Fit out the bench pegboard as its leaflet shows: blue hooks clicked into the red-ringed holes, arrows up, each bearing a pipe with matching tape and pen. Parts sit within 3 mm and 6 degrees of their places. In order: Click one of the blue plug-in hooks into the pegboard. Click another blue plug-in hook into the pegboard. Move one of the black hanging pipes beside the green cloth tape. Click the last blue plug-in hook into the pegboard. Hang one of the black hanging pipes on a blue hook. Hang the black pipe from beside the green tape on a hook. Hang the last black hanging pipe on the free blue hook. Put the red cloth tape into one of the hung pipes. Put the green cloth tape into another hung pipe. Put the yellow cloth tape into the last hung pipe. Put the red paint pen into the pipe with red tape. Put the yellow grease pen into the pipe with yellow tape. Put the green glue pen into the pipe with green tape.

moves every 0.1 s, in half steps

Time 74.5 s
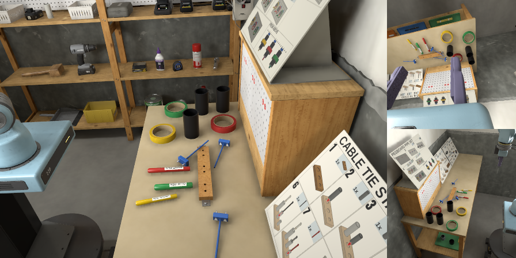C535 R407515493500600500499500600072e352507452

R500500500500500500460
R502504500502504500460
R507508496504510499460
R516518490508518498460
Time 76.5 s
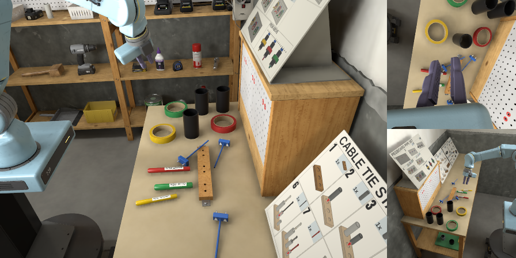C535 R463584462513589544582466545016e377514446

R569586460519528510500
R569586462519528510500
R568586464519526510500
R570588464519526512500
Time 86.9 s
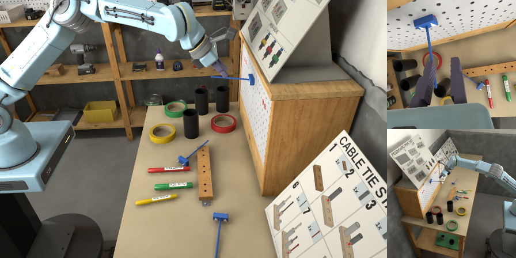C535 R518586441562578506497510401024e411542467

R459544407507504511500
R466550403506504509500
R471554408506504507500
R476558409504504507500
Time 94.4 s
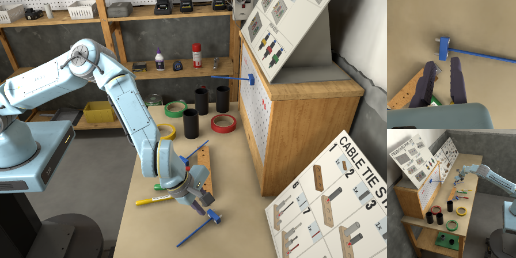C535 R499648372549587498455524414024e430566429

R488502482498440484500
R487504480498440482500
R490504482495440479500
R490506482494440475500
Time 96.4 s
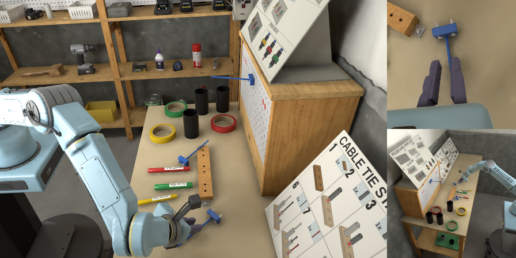C535 R497653365561561550563500423016e419577389

R518518516
R515516513
R510512510500498500500
R506508507
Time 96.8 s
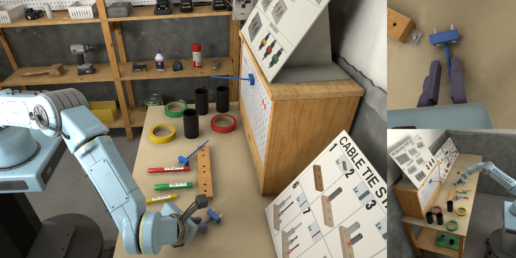C535 R500656368561561551564500423016e421580390

R503504503
hold
R500500502500500500484
R498500502
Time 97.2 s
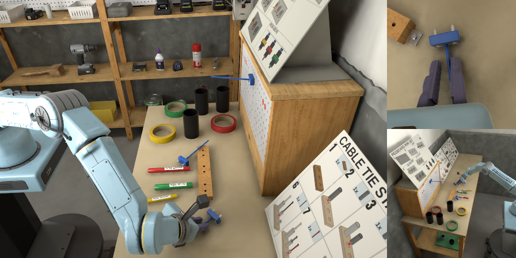C535 R500657369561561551564500423014e421581390

hold
R498500500
hold
hold
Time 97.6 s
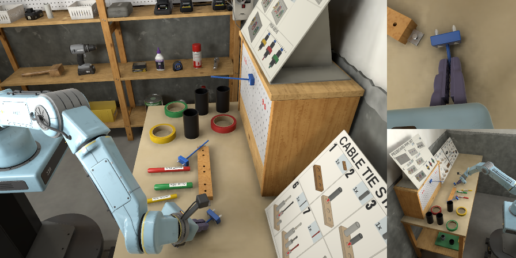C535 R500657369561561551564500423003e421580390

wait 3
R500488500
R500476500
R501458504
R504446509500504502500
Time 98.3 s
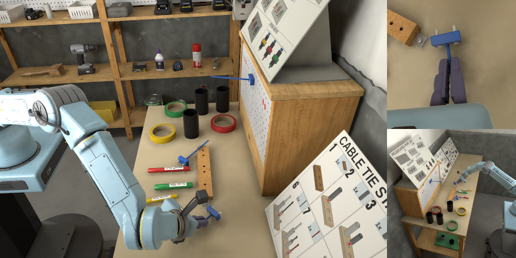C535 R500652369561561551564500423003e420577391

R509434523497512507500
R514428536496520509500
R519422549496524511500
R521418557496524511500
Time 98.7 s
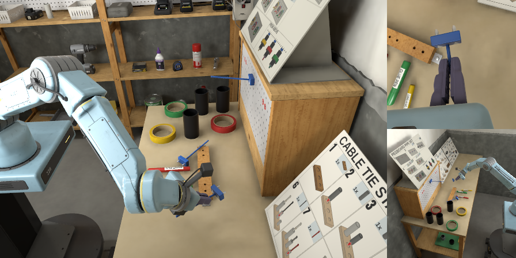C535 R503637377563565542553503416003e420562403

R524420562496524509500
R526422562496524509500
R528424561498524509500
R528426563497524507500e492462586
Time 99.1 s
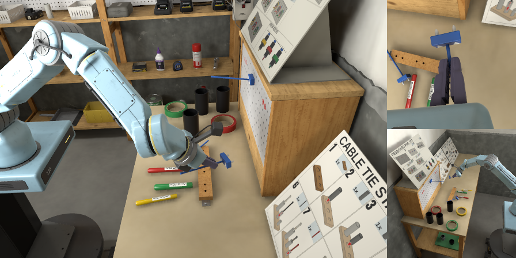C535 R508620390565571529537504407003e418549421

R530428563497524505500e492470586
R533428566497524505500
R537430564495524507500
R537440557497524505500
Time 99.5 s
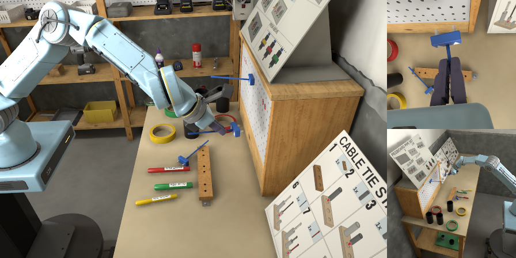C535 R515604404565574515520503402003e417544438

R528460541498516502500
R515478521498508502500
R513484513498508500500
R521482520498510500500
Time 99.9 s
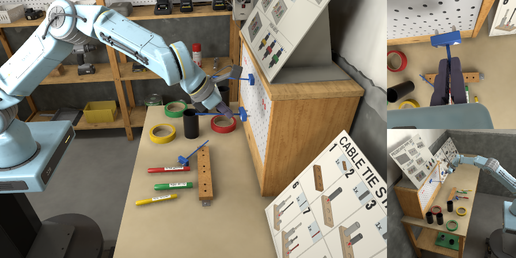C535 R520598410565576508510502401003e418545446

R534478525498514502500
R542480523498516502500
R530490516
hold
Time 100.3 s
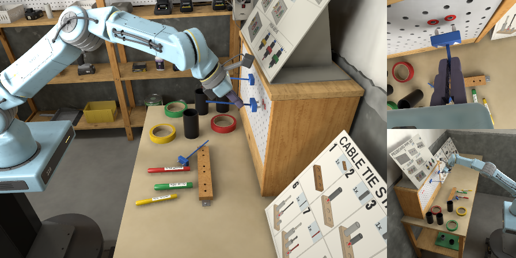C535 R527594415564577501501501400003e421551450

hold
hold
R507504505
R511504506500502498500
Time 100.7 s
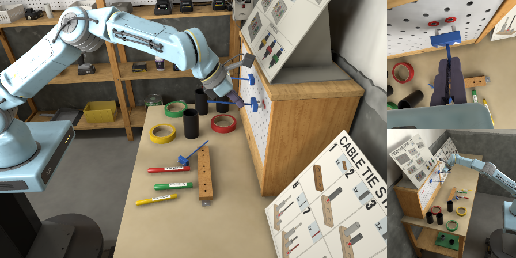C535 R527594415565576502501501400003e422551450

R511504504
R509500502
R508500500
R510502500
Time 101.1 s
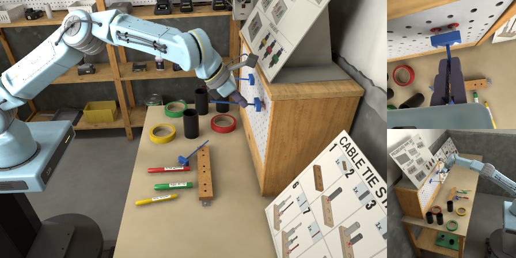C535 R530594415565576501500501400003e423553449

R515500501
R520500500
R520502500
R522502499
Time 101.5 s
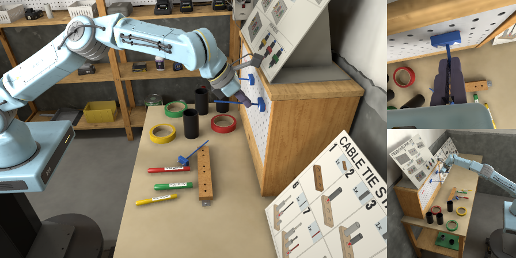C535 R532594415564577501501501400003e425557447

R525504501
R527506500499500496500
hold
R525504501
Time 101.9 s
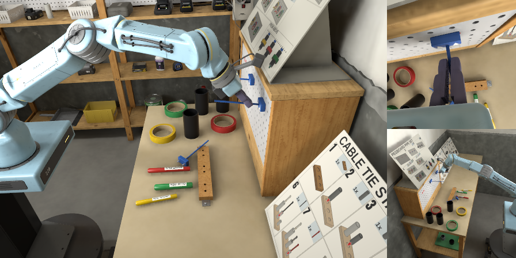C535 R533594415564577501501501400004e426558446

R515504501
R504502499
R498500500
R494500499
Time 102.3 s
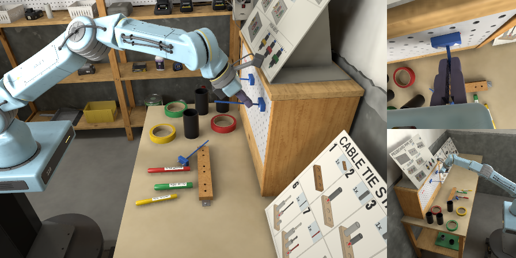C535 R533594415564576501501501400003e425556447

R494500499
hold
hold
R498498500
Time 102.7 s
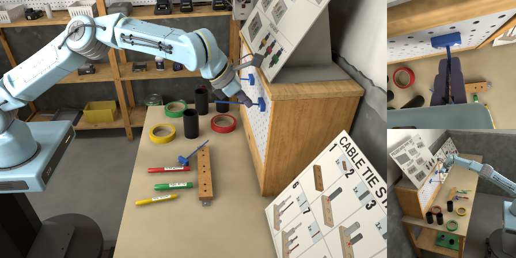C535 R533594415565576501501501400003e425556448

hold
hold
hold
R500500500
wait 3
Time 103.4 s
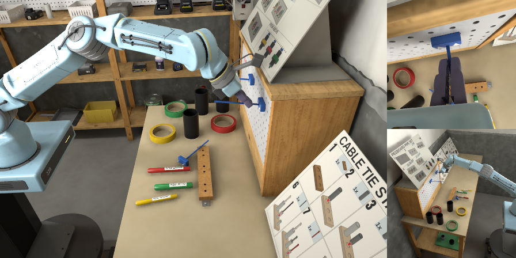C535 R533594415565576501501501400003e425556447

R500500500500500500510
hold
hold
hold
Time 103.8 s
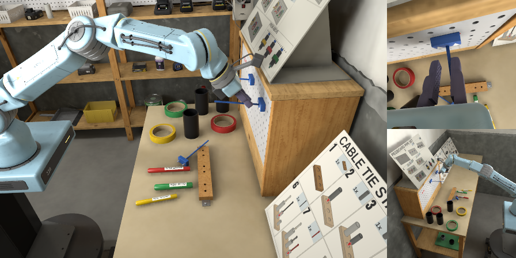C535 R533594415565576501501501400016e425556447

R496496501
R487486499
R475474497
R460462503496496501500
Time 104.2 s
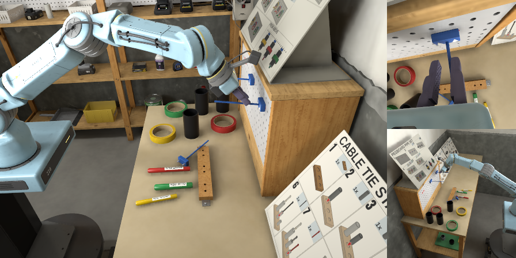C535 R530592415565576501501501400016e423553448

R444460515489490505540
R431470532474474510540
R424486547458458515540
R426504562453450521540
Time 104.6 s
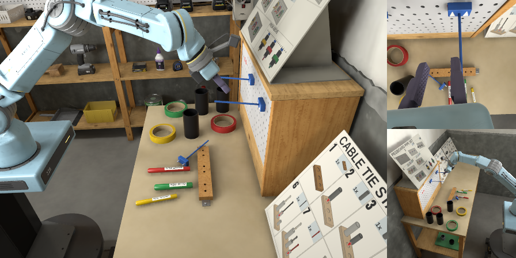C535 R516586421560580498520483403041e412540457

R428514571454448523530
R435522578456446522500
R442530582458446524500
R449538585461444525500
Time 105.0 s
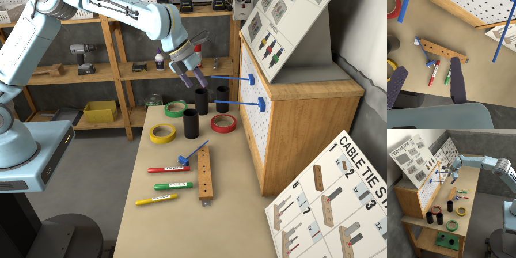C535 R502590438549587493558461429071e401533468

R458542587463442527500
R467548589463440527500
R474552588465442528500
R484558585470442529500
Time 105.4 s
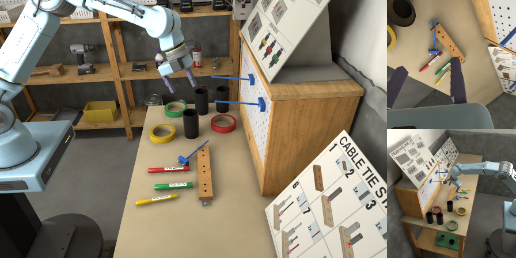C535 R494600456536592487588462473071e398534477

R492560582472440529500
R499568580474438530500
R505564571477444528500
R507544541485464518500
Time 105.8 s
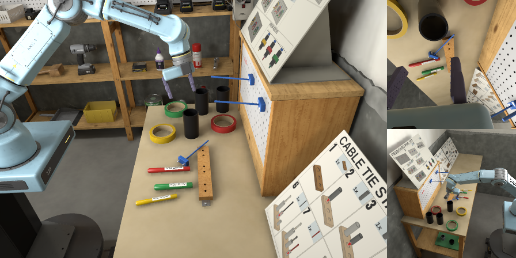C535 R494614473523596481596481521071e404543483

R505524521494480510500
R505522515496484509500
R508534519494478511500
R512552518491470516500
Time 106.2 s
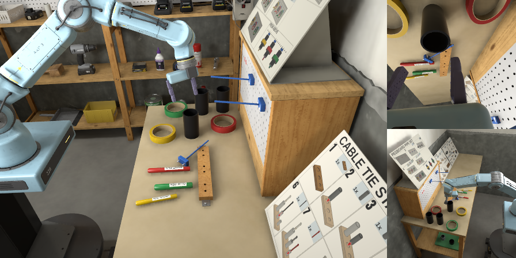C535 R495620478518596480592491537071e408548484

R513556513491468516500
R510538506494480510500
R503512503
hold
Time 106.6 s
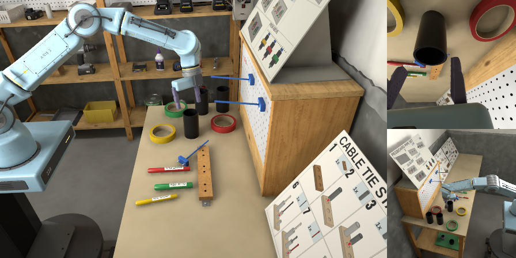C535 R497628480514597478586499551071e413554485

hold
R499522494
R499540488
R503548485
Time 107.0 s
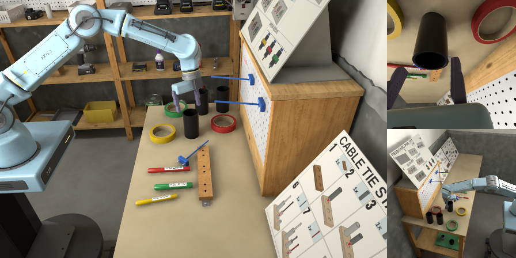C535 R497632479514596478586499550071e414556485

R506544489
R505536493
R503526495500500502500
R501516496
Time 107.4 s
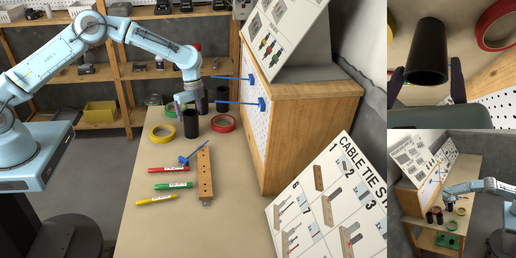C535 R498640477513597478586500550071e416560484

R499510496
R497504497
R495500497500500500460
R495498497500500500460
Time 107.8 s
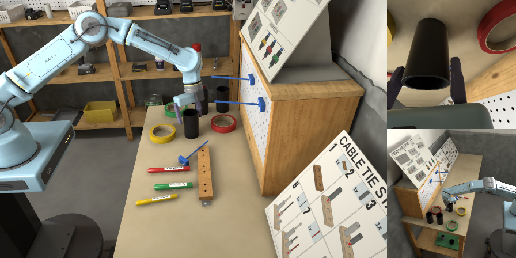C535 R497641476513597478586500550071e416560484

R495500497500500500460
R498500498500500500460
R498500500500500500490
R500500500500500500490
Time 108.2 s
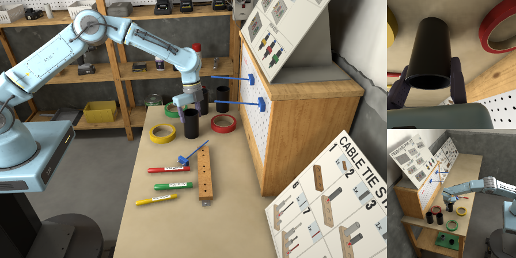C535 R497641476513597478586500550056e416559484

R500500500500500500490
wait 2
R500486500
R498468500
R486456511
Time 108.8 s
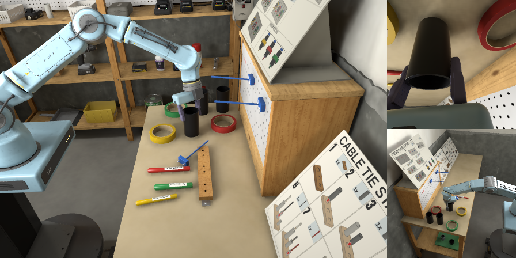C535 R497638476513597478586500550056e415557484

R468452523
R446460543
R430470554
R423484560
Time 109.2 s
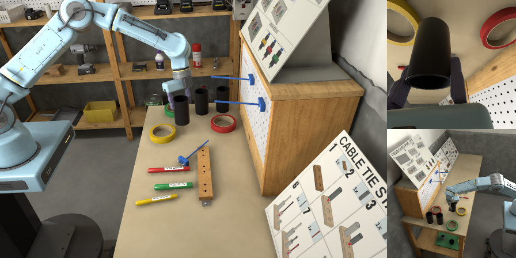C535 R486630484514597478586499551056e405548489

R421492561500500500500
R432498552
R444506543
R451520538
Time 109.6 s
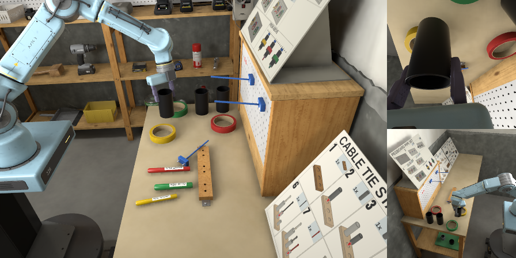C535 R471629495514597478586499551056e394542495

R455534537
R470540523
R490540508
R500532500
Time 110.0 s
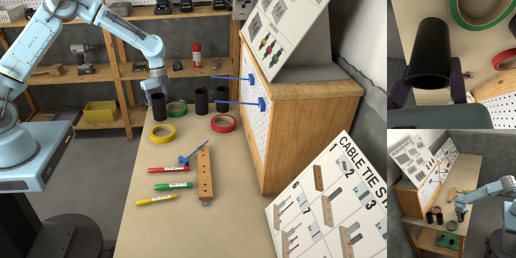C535 R465637500514597478586499551056e391543500

R500524500
R500514500
R500508500
R500504500
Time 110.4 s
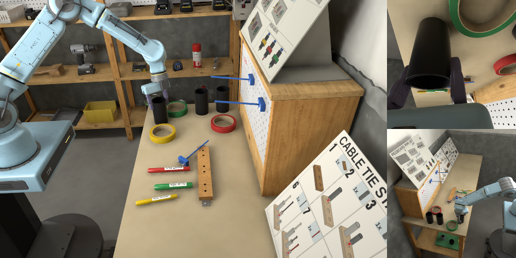C535 R465641500514597478586499551056e392545500

R500502500500500498516
hold
R498500500500500500500
hold
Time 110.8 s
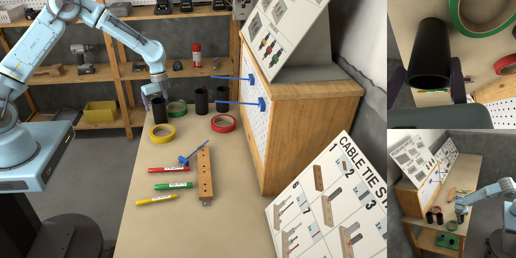C535 R465641500514597478586499551072e392545501

R500500500
R504500501
R507500503
hold
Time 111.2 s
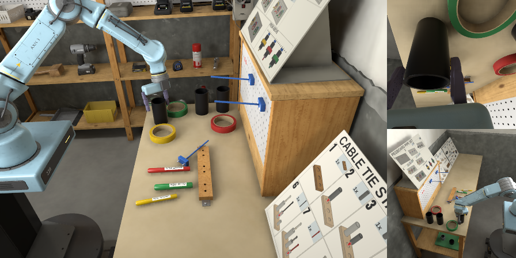C535 R466641500514597478586499551072e393546501

hold
hold
R497484505
R497466505500498500500
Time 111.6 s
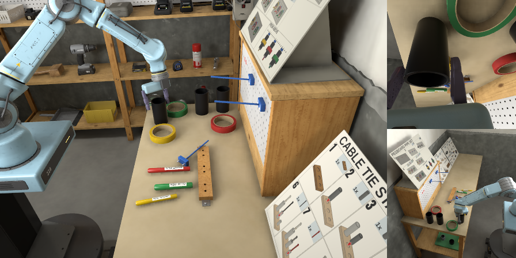C535 R465639501514597478586499551072e392545500

R502454498495488507500
R509456484491476514500
R519472467485460526500
R526490451481446535460
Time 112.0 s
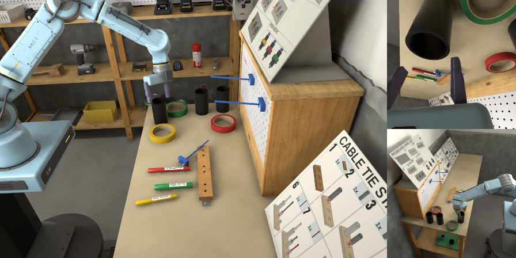C535 R468631496506596472571515569072e394543496

R536504439482442539460
R540508430486444540460
R541514425489444541460
R541518425491446541461
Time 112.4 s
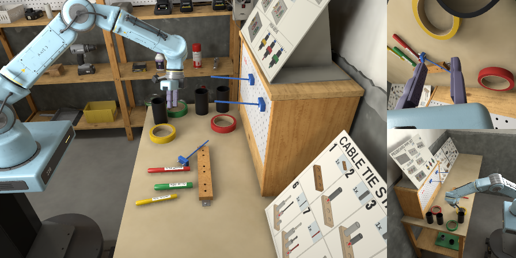C535 R476633481492592462529539588031e407550488

R541522425493448541500
R542524421495450542500
R538526424497452544500
R536528424499454543500
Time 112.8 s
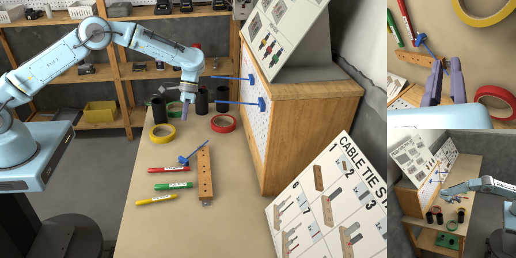C535 R485638465478586454482543588013e420561478

R535532425502456545500
R530530430503458542500
R520522451502472528500
R509510475501486514500
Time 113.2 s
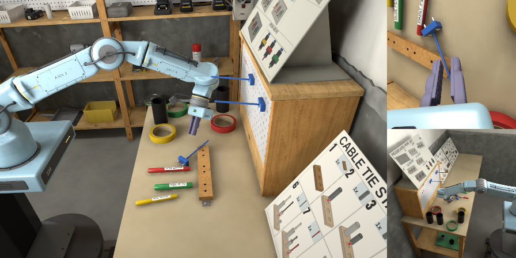C535 R490644452469580448451533581013e429575470

R504508483501488512500
R507516474502484518500
R506526462503478524500
R503532458504476528500
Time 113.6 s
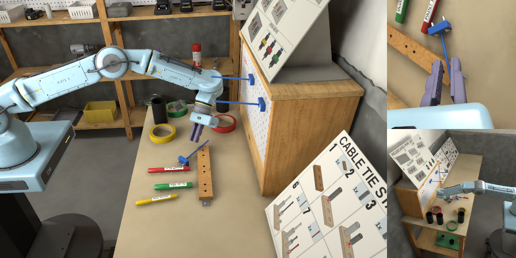C535 R491648445465576445436523573013e432581467

R500522471502484520500
hold
hold
hold
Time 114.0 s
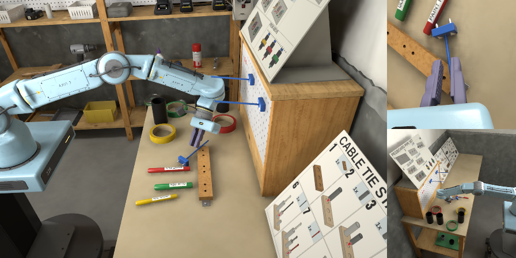C535 R491650443463574444431519570013e434585465

R496512491
R492520481
R491524477
R490522482
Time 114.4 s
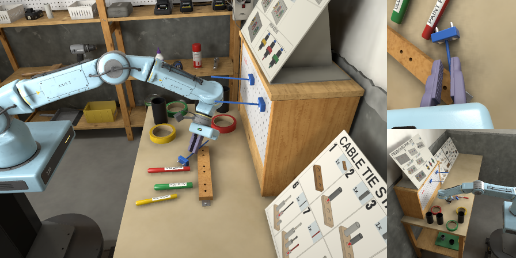C535 R490654439463574444432519570013e434585464

R491518488
R494512491
R496508493
R497504495
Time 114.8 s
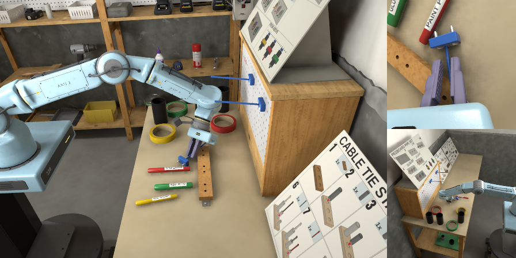C535 R488656437463574444432519570013e434584463

R500502498
hold
hold
hold
R500500500500500500487
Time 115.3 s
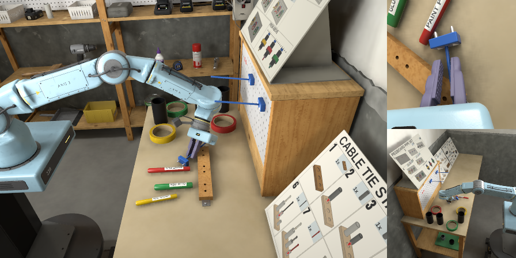C535 R488656437463574444432519570013e434584463

R502500498
hold
hold
hold
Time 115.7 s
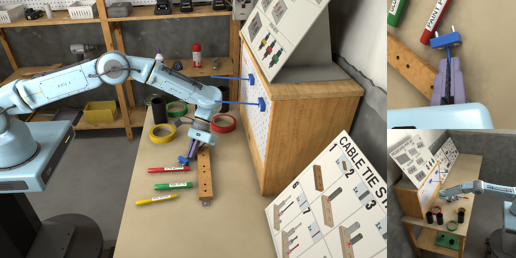C535 R489656437463574444432519570003e434584463

hold
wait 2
R500488500
R498476500
R493460504502498500500
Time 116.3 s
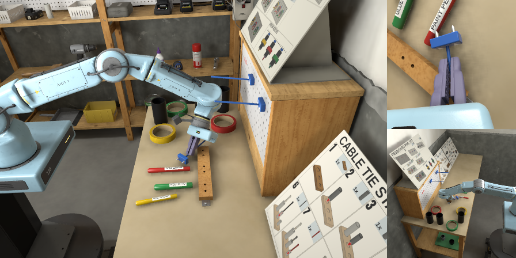C535 R488653437463574444431519570003e433582463

R487452507504494501500
R479448515511482502500
R468452521519470502500
R461452529527458502500
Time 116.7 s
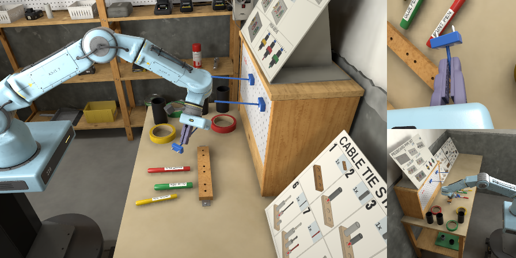C535 R483642441472580447420511559003e428566464

R462452533531448501500
R464450539529444502500
R465444545527442500500
R472442551524440497500
